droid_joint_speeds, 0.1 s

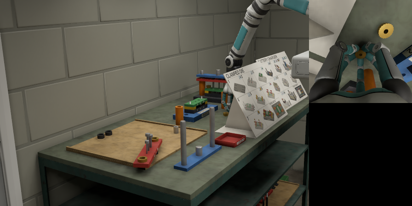R joints 25 64 85 0 32 -7, 589 -240 17, 0 0 -100, 95 -31 0, 23, tips 0 -19 146, 18 -5 146, 12 16 146, -11 16 145, -18 -6 146. Torso joints 863. Base. Camera -247 1588 544, 58 -78 -23, -81 -58 -4

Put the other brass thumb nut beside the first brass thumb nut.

[0.00, 0.00, 0.00, 0.00, 0.00, 0.00, 0.85, 0.000, 0.000, 0.000, 0.000, 0.000, 0.000, 0.000, 0.000, 0.000, 0.000, 0.000, 0.000, 0.000, 0.000, 0.000, 0.000, 0.000, 0.000, 0.00]
